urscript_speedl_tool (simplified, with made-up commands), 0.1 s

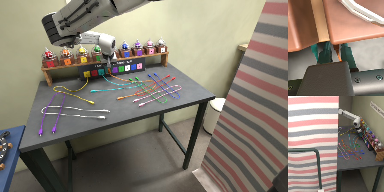R -232 428 932, -15 92 37, 92 0 38, 22. Base. Camera 1309, 1 56 83, 100 -1 0

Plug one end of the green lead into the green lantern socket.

speedl(in_tool([-0.091, 0.047, -0.146, 0.08, -0.09, -0.15]), a=5)
rq_move(196)
set_base([0.000, 0.000, 0.00])
